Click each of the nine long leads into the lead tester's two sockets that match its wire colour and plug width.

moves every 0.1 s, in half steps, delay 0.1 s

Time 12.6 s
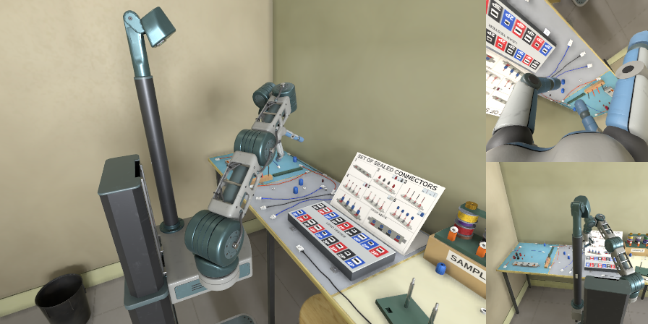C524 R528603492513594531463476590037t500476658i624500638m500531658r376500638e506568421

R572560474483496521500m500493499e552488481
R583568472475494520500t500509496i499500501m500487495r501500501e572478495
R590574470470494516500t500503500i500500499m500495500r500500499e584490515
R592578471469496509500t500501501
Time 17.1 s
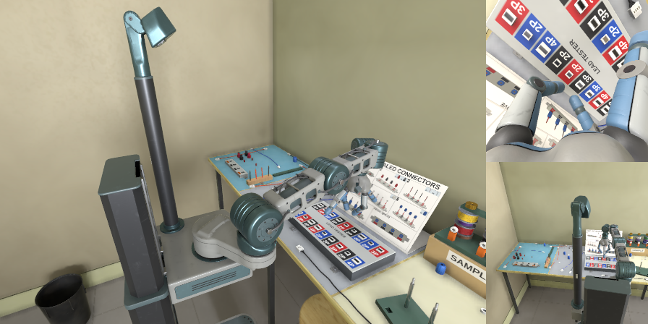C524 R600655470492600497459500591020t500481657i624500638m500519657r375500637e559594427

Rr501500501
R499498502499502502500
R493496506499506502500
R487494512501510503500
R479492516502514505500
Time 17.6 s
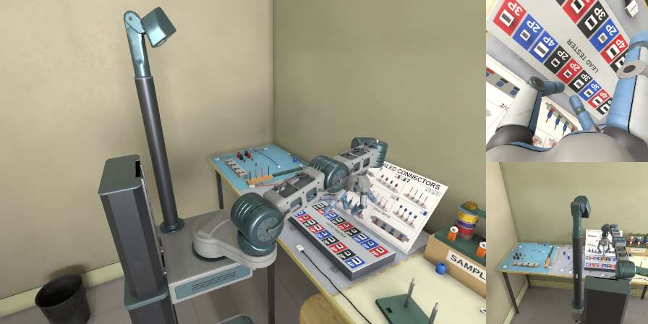C524 R599655471491600497463499593020t500481657i624500638m500519657r376500638e559592428

R473490520503520508500
R467488526503526510500
R461484528503530510500e476454502
R455482528503534510500e470446499
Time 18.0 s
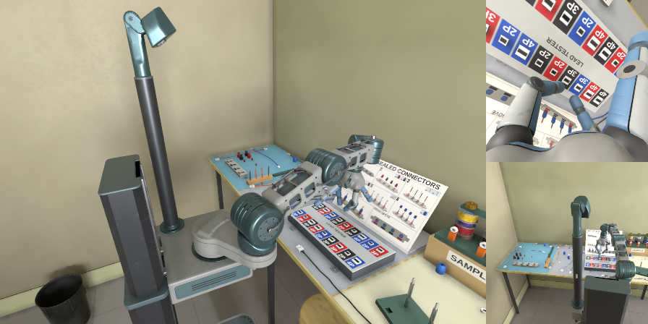C524 R592652477485599502480495598020t500481657i624500638m500519657r376500638e556585429

R450482524503540510500e465440495
R447484521500542511500e464438495
R443486515498544510500e460440491
R439488509497546507500e455438489
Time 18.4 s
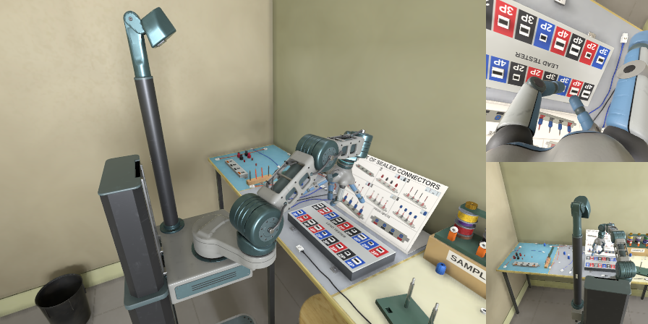C524 R580649481479597507511495599020t500481657i624500638m500519657r376500638e548572428

R438494500495550507500e451440483
R438498487494550504500e451438483
R440502477492548503500e448440478
R440506466491548501500e446446473
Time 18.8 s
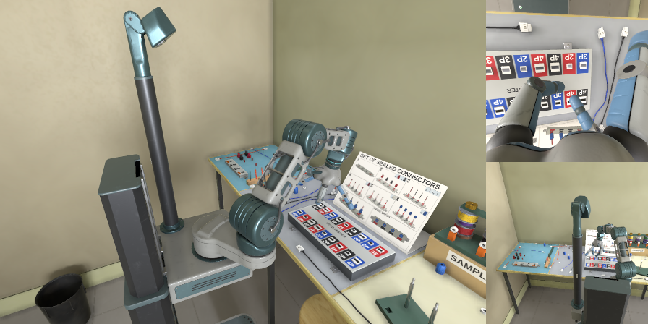C524 R568648480479597511546499589020t500481657i624500638m500519657r376500638e537559424

R442510456488546498500e442456467
R446514445487544495500e443460465
R451516438488540493500e448462467
R456518436489536494500e454468468
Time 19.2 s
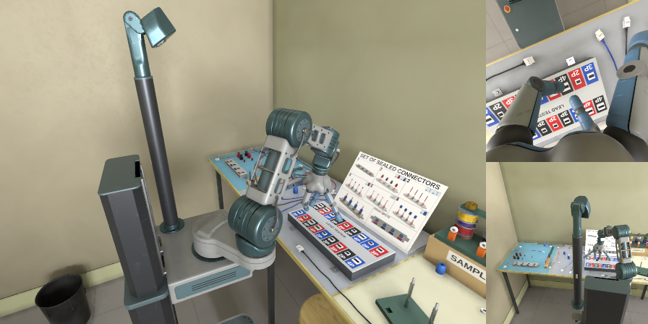C524 R556651469486599509573504568020t500481657i624500638m500519657r376500638e525550417

R461518434488534491500e453472465
R466518431488530491500e459478467
R471516435490524492500
R477516442492520493500
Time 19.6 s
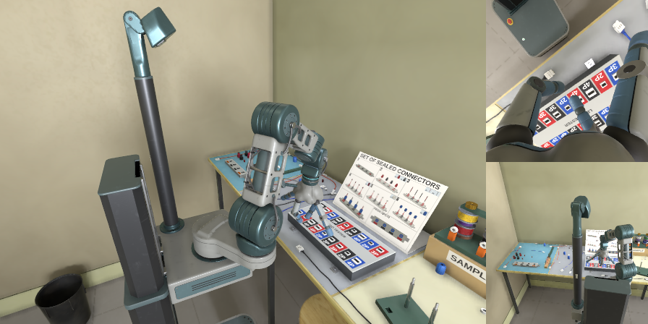C524 R549655455494600505586503550020t500481657i624500638m500519657r376500638e516545409

R481512450492518493500
R485508460494512493500
R491506473495508496500
R497504486
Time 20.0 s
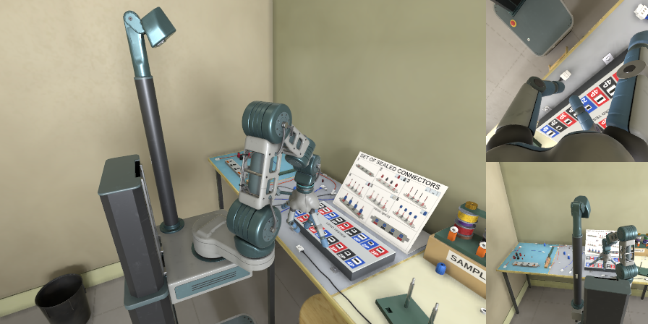C524 R546657446499600501591500541020t500481657i624500638m500519657r376500638e512544405

R498502495498502499500
hold
hold
hold
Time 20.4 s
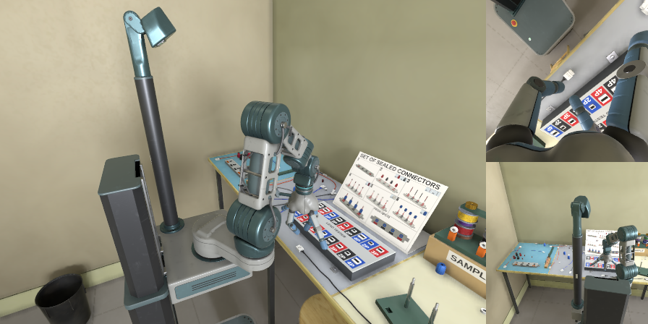C524 R546657445500600500592500540020t500481657i624500638m500519657r376500638e511544405

R502514501t500495500m500505500
R500532500
R500548500
R500552500
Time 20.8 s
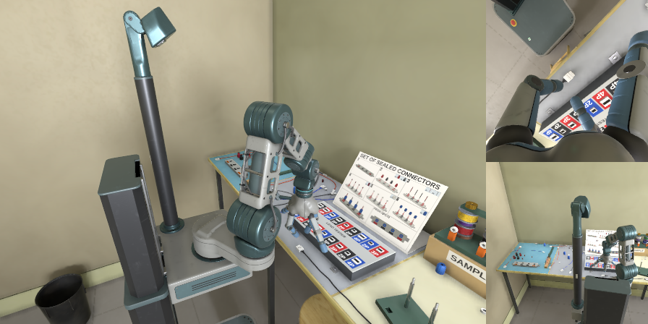C524 R546663445499600500592501540029t500476657i624500638m500524657r376500638e514545408

R500542500
R500526500
R500512500
hold
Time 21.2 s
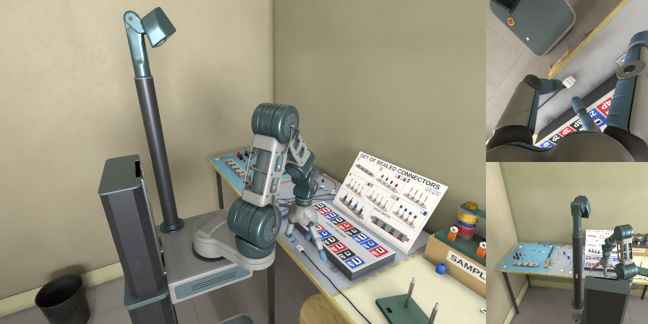C524 R546670445499600500592501540030t500476657i624500638m500524657r376500638e518547413

hold
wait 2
R500508500
R500518500
R503528499
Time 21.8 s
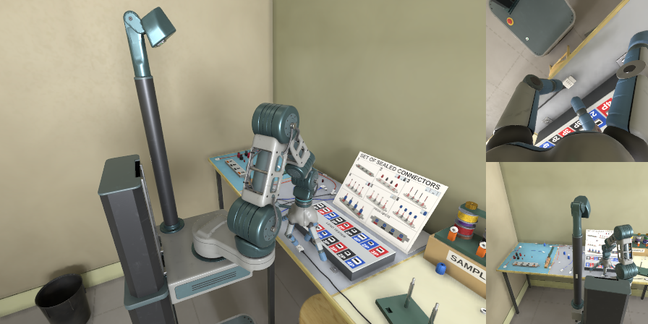C524 R546671445500600500592500540030t500476657i624500638m500524657r376500638e519548414

R501532498
R501530498
R500524500
R500520500
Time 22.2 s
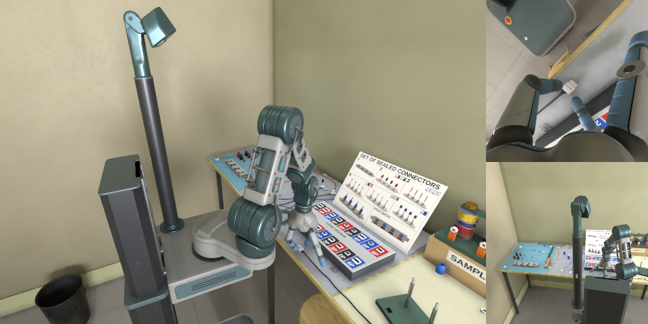C524 R546677445499600500592501540030t500476657i624500638m500524657r376500638e523550418

R500516500
R500510500
hold
Rt500504499i498500501m500495498r502500502
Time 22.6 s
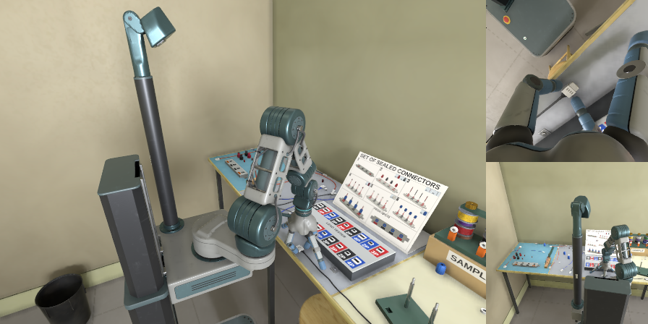C524 R546679445500600500592500540029t500476657i624500638m500524657r376500638e524551419

Rt500507497i495500504m500489496r507500506
Rt500511495i493500506m500484493
R502506501501500498500t500508497i493500505m500489495r507500506
Rt500500501i493500505m500499500r507500505
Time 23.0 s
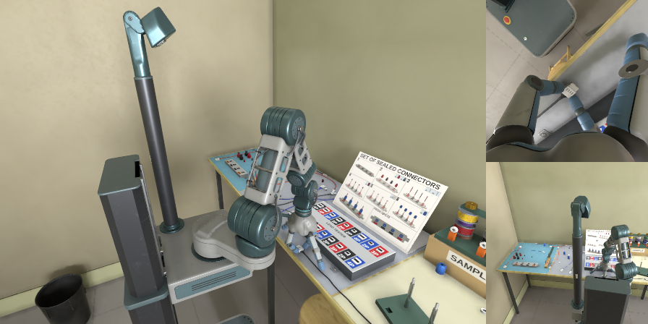C524 R546680445499600500591501540017t500481654i619500642m500517654r382500643e524551419

R502502501t500499501i493500505m500502501r507500505
R502504501t500498501i494500504m500502501r506500504
Rt500498501i496500503m500503501r505500503
R500506500t500499501m500500501r501500501
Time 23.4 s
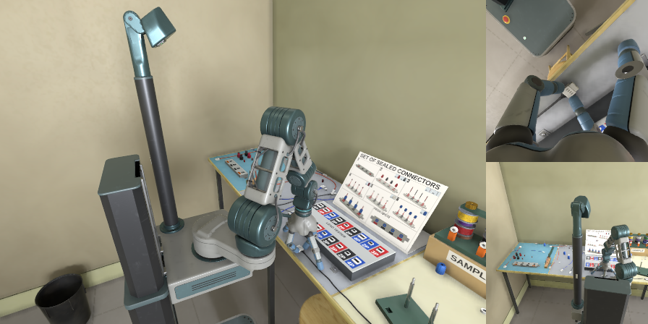C524 R546680445500600500592500540019t500481655i611500648m500518655r389500648e524551419

Rt500502500i498500502m500496499r502500501
Rt500504499i495500503m500493497r505500503
Ri493500504
Ri493500504r507500504
Ri493500504r506500503
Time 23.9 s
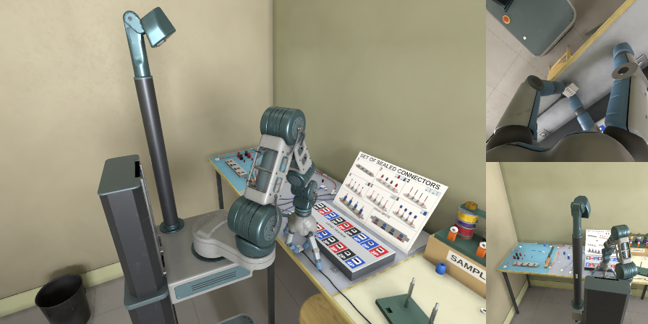C524 R546680445500600500591500540017t500481655i605500652m500517655r394500652e524551419

Ri494500503r505500503
Rr505500502
R501502503
R500494506i498500501m500496498
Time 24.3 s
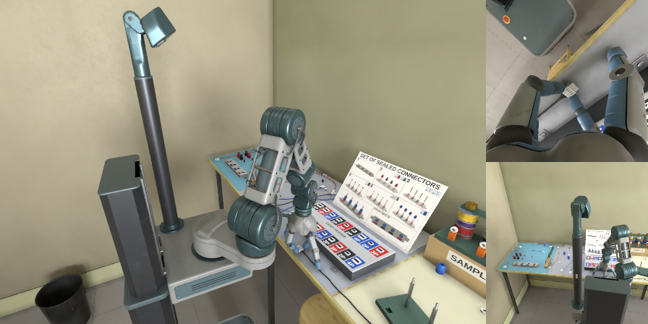C524 R546680445500600500592500540017t500481655i599500655m500517655r398500654e524551419

R498482512t500503499r504500502
R494466517
R491456531r502500501
R489452551498498499500t500502499
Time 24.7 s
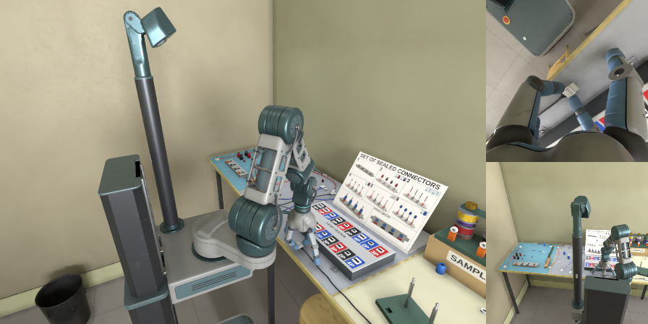C524 R545675448500600500592500540017t500481655i597500656m500517655r402500655e520548417

R489454575496498499500m500496499
R486458593494500498500
R488464605494500498500
R492470612494500498500
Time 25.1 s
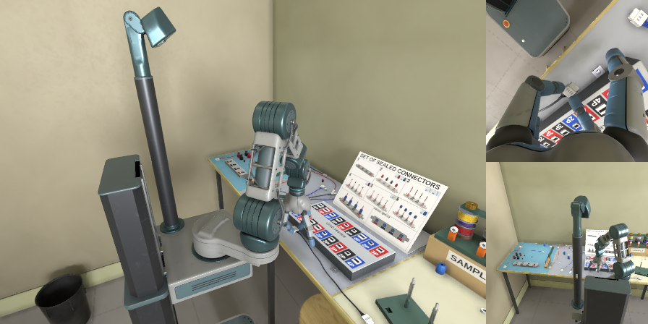C524 R543665464501600497591500541018t500481655i597500656m500518655r403500656e518547425

R497478610494500498500e509522572
R502488608494500498500
R504498596493500495500
R506506586491500495500
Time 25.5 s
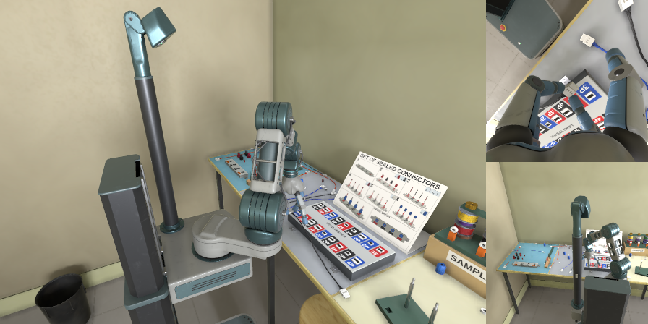C524 R543661487503600493591500541018t500481655i597500656m500518655r403500656e520552442

R504514563489500494500
R500524539486500492500
R499528519488500493500
R500528506493500495500
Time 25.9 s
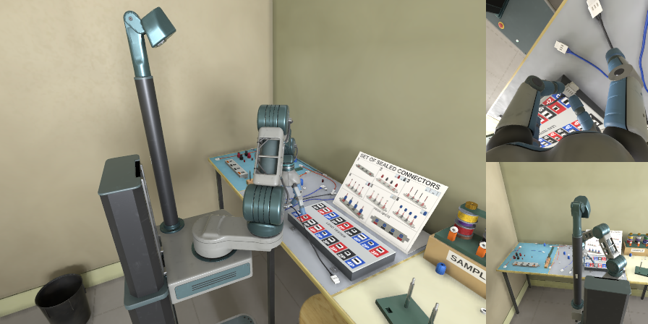C524 R543665499507598483591500541018t500481655i597500656m500518655r403500656e521558457

R501520498
hold
Rm500495498
hold
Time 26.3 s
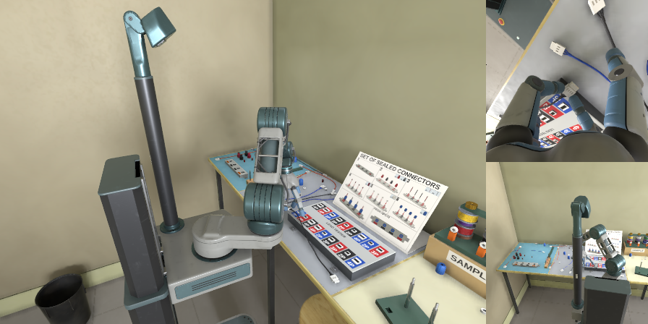C524 R543668499508598482591500540018t500481655i597500656m500518655r403500656e521559458

Rt500503500
hold
hold
Rt500504499m500495498
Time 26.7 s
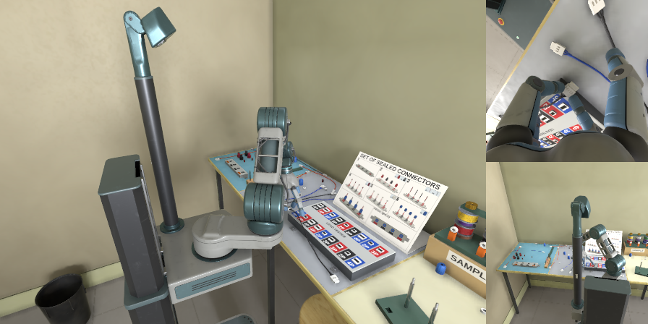C524 R543668499509598482591500541017t500481656i597500656m500517655r403500656e521559458

Rt500504498
Ri501500500
R501504498t500502499i503500499m500496499r497500499
R501508496497498501500t500501500i506500497m500497499r494500497
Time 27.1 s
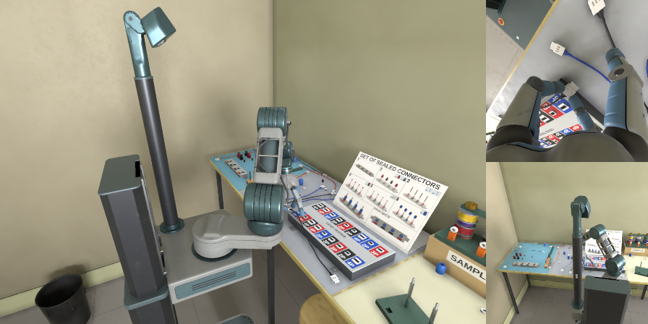C524 R543668499509598482591500541017t500482656i598500656m500518656r403500656e521559458

R501512496i508500496m500498499r492500496
R501512498500500500500t500501500i508500495r491500495
R498510499i508500495r492500495
R498510499i507500495r493500496
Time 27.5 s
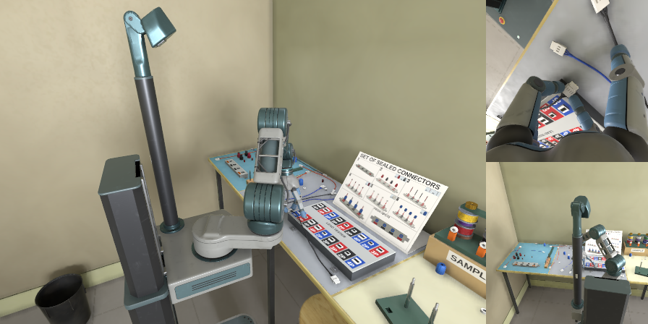C524 R543670498508598481591500541018t500481657i606500651m500518656r394500651e521560459

R499512502i506500496m500499500r494500496
R499512504i505500497r495500497
R498512506t500501500i504500498
R497514507m500499500r497500498
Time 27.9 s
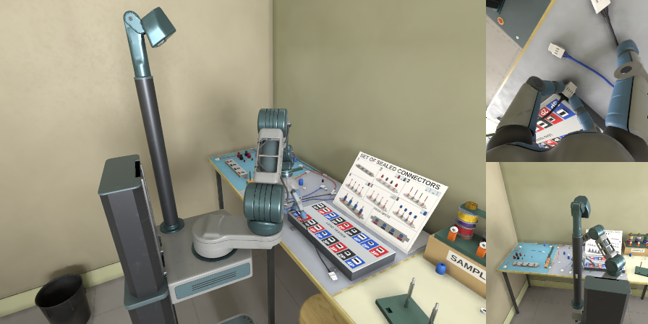C524 R543673499508598481591500541019t500481657i613500647m500519656r387500647e521561461

R498516506i501500499
R499514502i503500497
R501510498i504500496r499500499
R502508494
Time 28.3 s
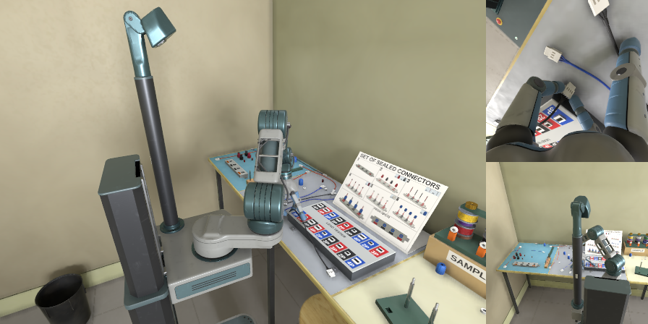C524 R543676500508598481591500541019t500481657i617500645m500519657r385500646e522562463

Ri501500499r499500499
Ri498500501
hold
hold
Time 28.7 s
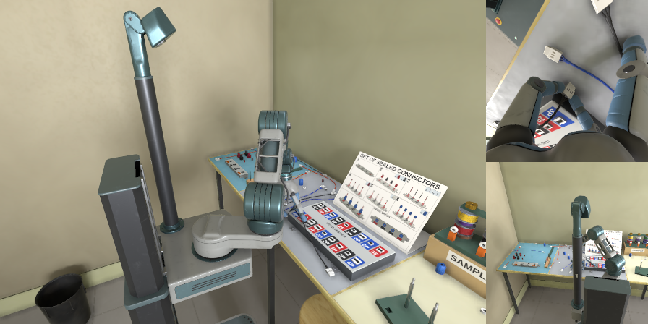C524 R543676499508598481591500541019t500481657i616500644m500519657r384500645e522563463

R501502496t500502499i499500501m500498499
Ri499500501m500497499r501500501
R500502500
R498502506502500501500i498500502r502500501
R496502509
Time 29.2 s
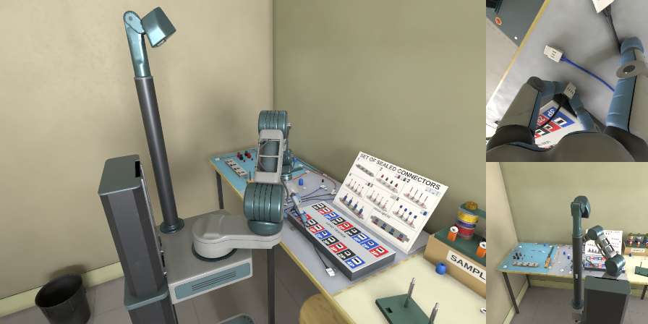C524 R543677499508598481591500541018t500481657i616500645m500519657r384500645e522563463

R496502511r501500501
R493500512
R494500511502500501500
hold
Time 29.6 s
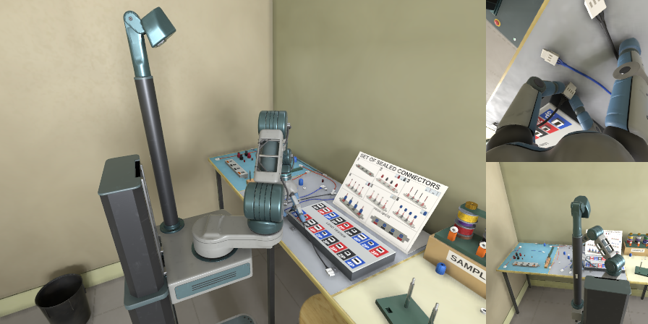C524 R542677502508598482591500541019t500481657i614500646m500519657r386500646e522563464

hold
hold
R502492501496500499500t500507497m500489495
R502484501t500514493i498500501m500478488r501500501
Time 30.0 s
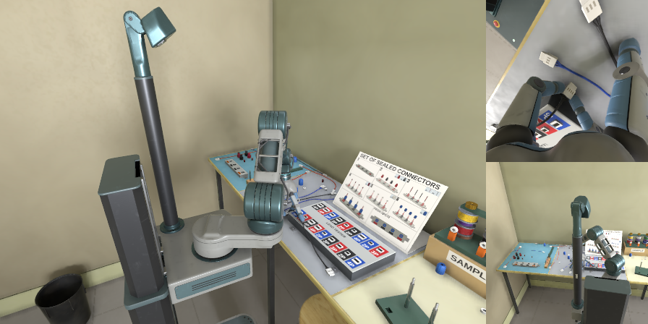C524 R542677502508598483591500541018t500482657i614500646m500519657r386500646e521563464

R501468498504500501500t500522487i496500503m500468479r504500502
R503452493513500505500i493500505r505500503
R505434482522500510500i493500505m500469478r505500503
R506422472525500512500i494500504r507500504
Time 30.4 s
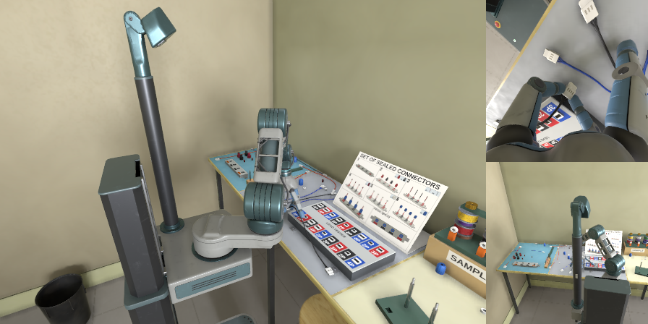C524 R542669501506599488591500541015t500484656i609500650m500517656r390500649e522557454

R509408454518500509500i497500502r507500504
R512400436509500505500m500469479r507500504
R516398423503502503500r508500504
R519402415
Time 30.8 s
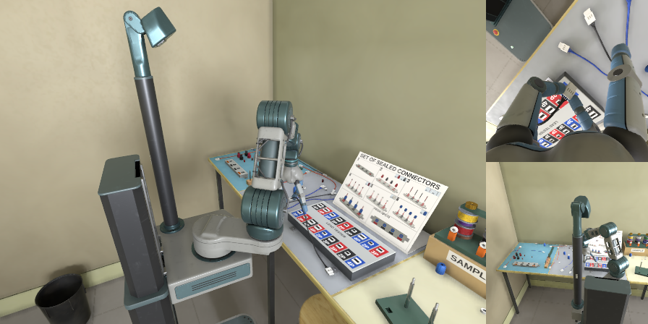C524 R544649491501600500591499541015t500483656i605500652m500517656r397500653e519547431

R524406409497506501500
R527414406497510501500
R532422399497514501500
R534428393498518499500
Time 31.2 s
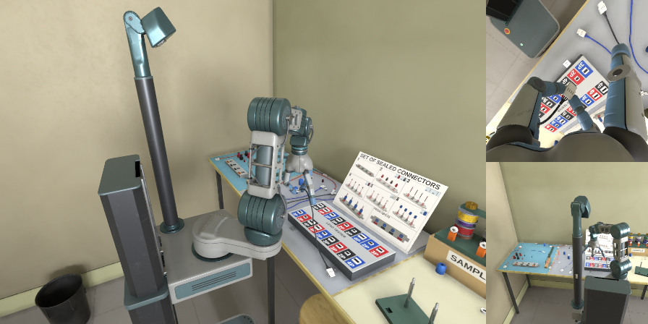C524 R549630472500600501593499536015t500483656i605500652m500517656r402500655e512543411

R535426396504522489500
R535422402509528478500
R534408421511538470500
R534396449514548469500
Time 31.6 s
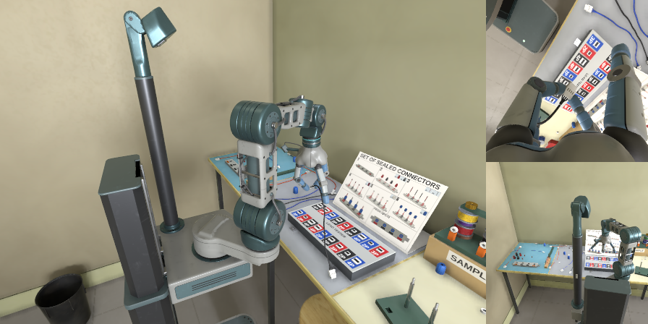C524 R557614450512599505597488519015t500483656i605500652m500517656r402500655e500543392

R518402492521562474500
R499418532529572479500e523500491
R478442562537578488500
R463464576539578498500
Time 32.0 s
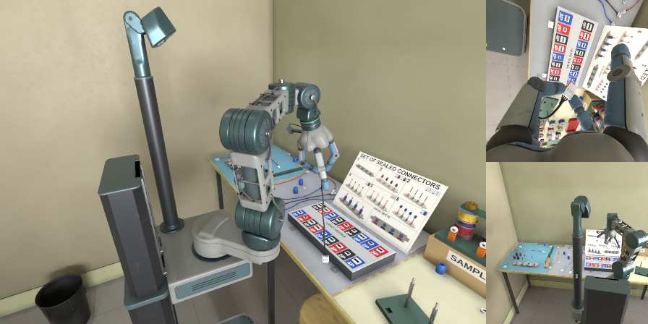C524 R560594451532594512591472470015t500483656i605500652m500517656r402500655e502543389

R457480584538572506500
R455488584538564512500
R460490572536556513500
R467490558529548513500
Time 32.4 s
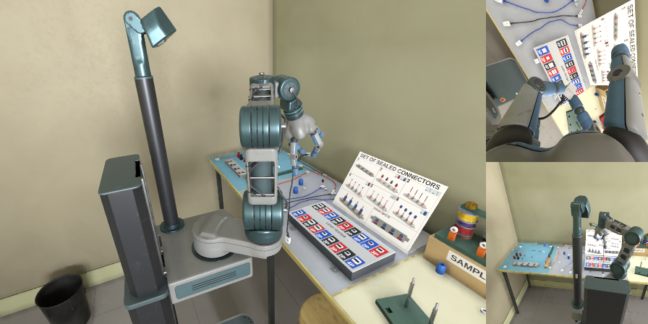C524 R551590468536591521564492424015t500483656i605500652m500517656r402500655e509543396

R474492546521536512500
R480494535515526510500
R489498517509514505500
R496500505
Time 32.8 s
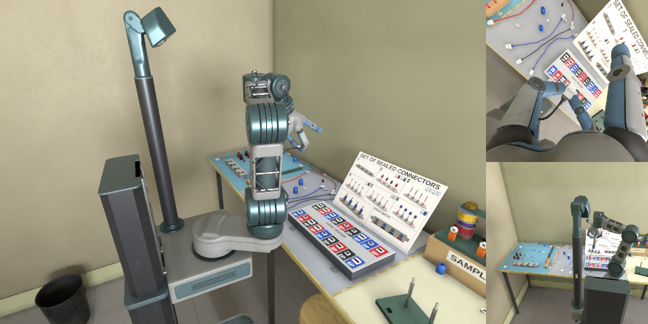C524 R546588477535590526544509410015t500483656i605500652m500517656r402500655e511543400

hold
hold
hold
hold
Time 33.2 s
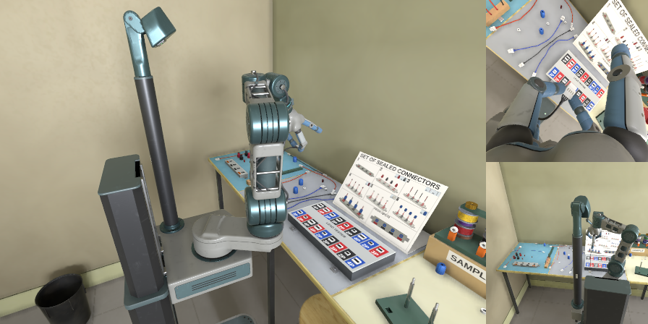C524 R546588477535590526543509410015t500483656i605500652m500517656r402500655e511543400

hold
hold
hold
hold
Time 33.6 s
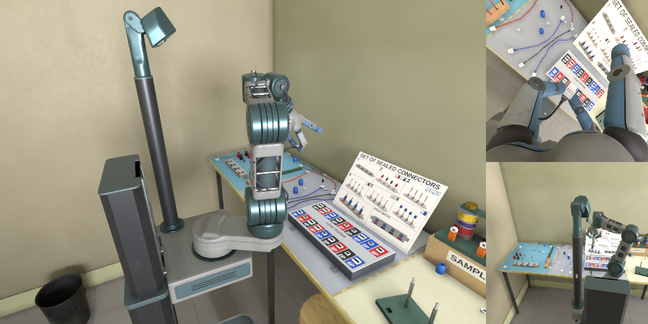C524 R546588477535590526543509410015t500483656i605500652m500517656r402500655e511543400

hold
hold
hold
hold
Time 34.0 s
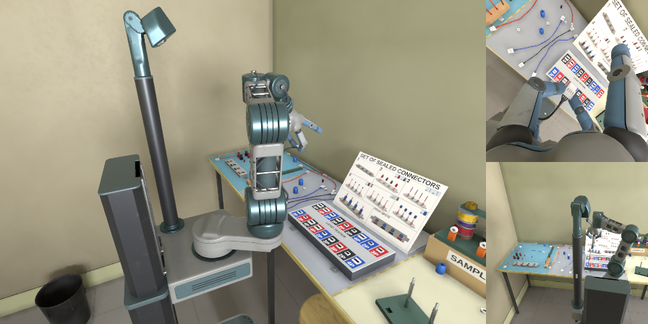C524 R546588477535590526543509410015t500483656i605500652m500517656r402500655e511543400

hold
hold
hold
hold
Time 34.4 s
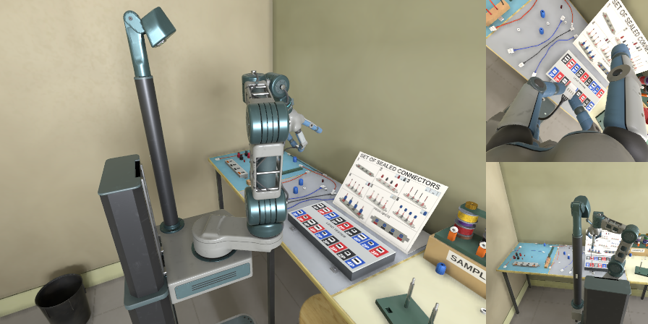C524 R546588477535590526543509410015t500483656i605500652m500517656r402500655e511543400

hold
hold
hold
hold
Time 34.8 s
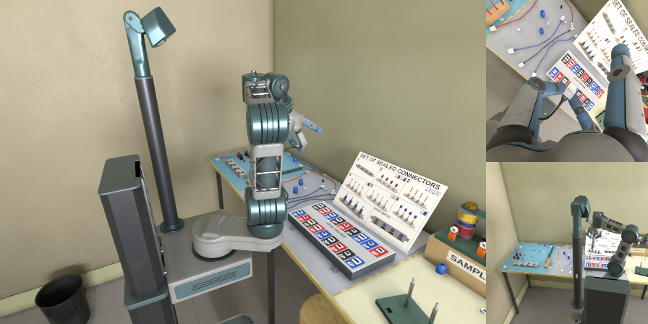C524 R546588477535590526543509410015t500483656i605500652m500517656r402500655e511543400

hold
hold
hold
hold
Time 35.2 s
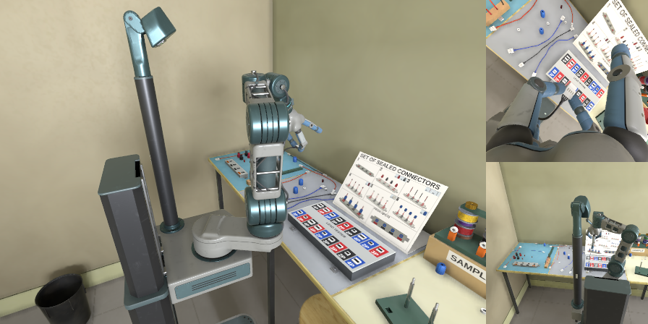C524 R546588477535590526543509410015t500483656i605500652m500517656r402500655e511543400

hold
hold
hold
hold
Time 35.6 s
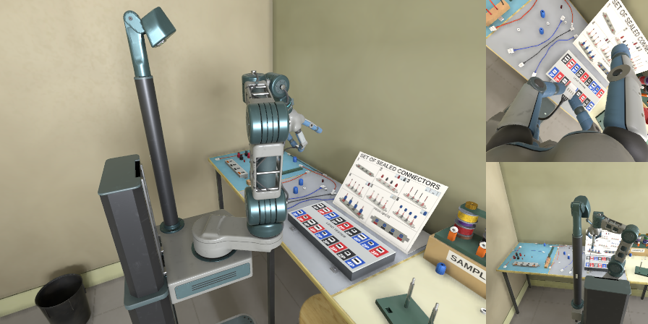C524 R546588477535590526543509410015t500483656i605500652m500517656r402500655e511543400

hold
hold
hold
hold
